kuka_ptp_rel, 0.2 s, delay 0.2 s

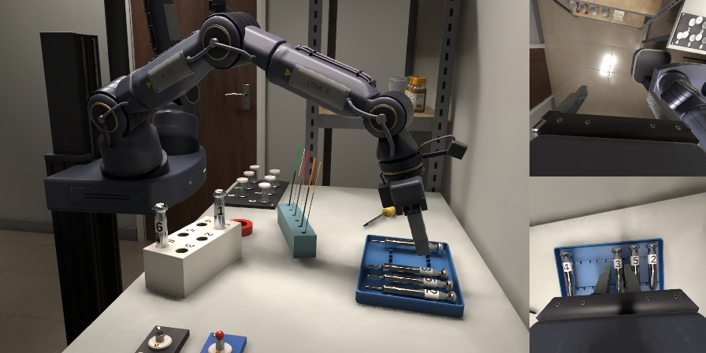R joints 16 59 -14 46 -3 50 -13, 682 -443 70, 30 -5 -95, -16 -99 0, 23. L joints 65 -22 6 79 -8 105 -62, 151 469 457, 0 0 -100, 0 -100 0, 110. Torso joints 564. Base. Camera 508 -1163 362, -12 96 -25, 99 13 0

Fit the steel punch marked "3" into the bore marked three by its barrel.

R: PTP_REL {A1 0.11, A2 -0.24, A3 0.01, A4 1.40, A5 -0.01, A6 -1.19, A7 -0.09}
